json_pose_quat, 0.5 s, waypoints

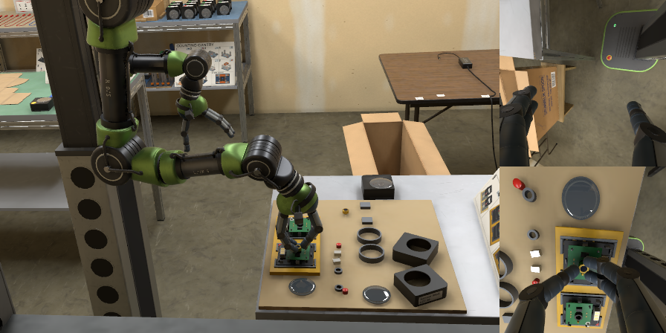R 424 -264 989, 0 0 -100, -98 -17 0, 6, tips 0 -13 144, 12 10 146, -12 9 146. L 136 220 1031, 34 0 -94, -94 0 -34, 126, tips 0 75 145, 12 -74 147, -12 -74 147. Base. Camera 489 -1397 1762, -13 88 -45, 99 11 -6
{"right": {"position": [0.424, -0.264, 0.989], "rotation": [0.000, 0.766, -0.643, -0.002], "gripper": 0.006, "thumb": [0.000, -0.013, 0.144], "index": [0.012, 0.010, 0.146], "middle": [-0.012, 0.009, 0.146]}, "left": {"position": [0.136, 0.220, 1.031], "rotation": [0.120, -0.696, 0.697, -0.122], "gripper": 0.126, "thumb": [0.000, 0.075, 0.145], "index": [0.012, -0.074, 0.147], "middle": [-0.012, -0.074, 0.147]}, "base": [0.000, 0.000, 0.000]}

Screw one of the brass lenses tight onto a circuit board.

{"right": {"position": [0.423, -0.263, 0.989], "rotation": [0.001, 0.988, -0.152, 0.002], "gripper": 0.010, "thumb": [0.000, -0.016, 0.145], "index": [0.012, 0.012, 0.146], "middle": [-0.012, 0.010, 0.146]}, "left": {"rotation": [0.120, -0.696, 0.697, -0.123]}}
